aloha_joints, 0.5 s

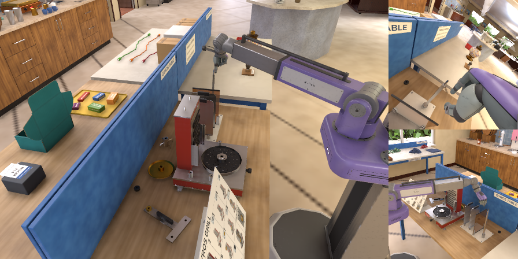R joints 30 96 226 -30 -74 64, 692 -461 382, 9 1 -100, 0 -100 -1, 8, tips 15 28 122, 16 66 122, 6 36 87, -9 31 78, -18 32 70. Torso joints 707. Base. Camera 479 1007 1021, 19 -79 -59, -97 -23 -1
[0.523, 1.676, 0.226, -0.523, -1.290, 1.125, 0.09, 0.015, 0.028, 0.122, 0.016, 0.066, 0.122, 0.006, 0.036, 0.087, -0.009, 0.031, 0.078, -0.018, 0.032, 0.070, 0.707, 0.000, 0.000, 0.000]

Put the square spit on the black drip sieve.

[0.577, 1.677, 0.271, -0.502, -1.259, 1.089, 0.09, 0.015, 0.027, 0.122, 0.015, 0.067, 0.123, 0.006, 0.036, 0.087, -0.009, 0.031, 0.078, -0.017, 0.032, 0.071, 0.707, 0.000, 0.000, 0.000]
